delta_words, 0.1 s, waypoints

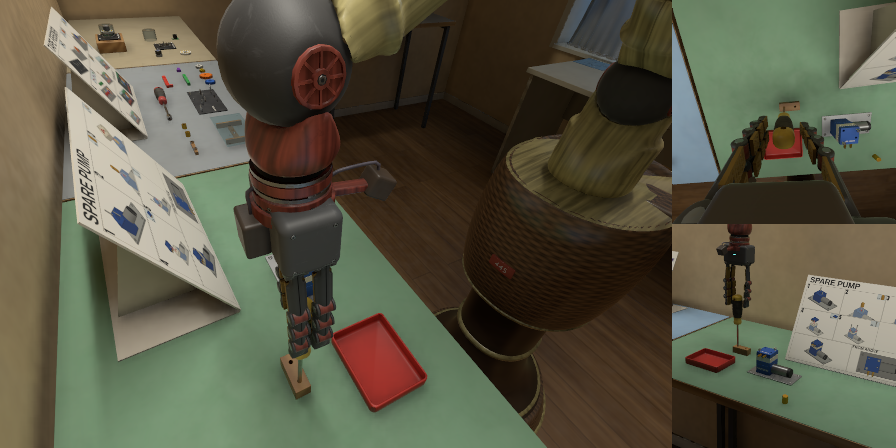R -21 346 237, 2 100 1, -44 0 90, 51. Camera 533, 4 66 75, 100 -6 0

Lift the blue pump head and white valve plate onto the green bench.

R down 1 ccw 1 open 5
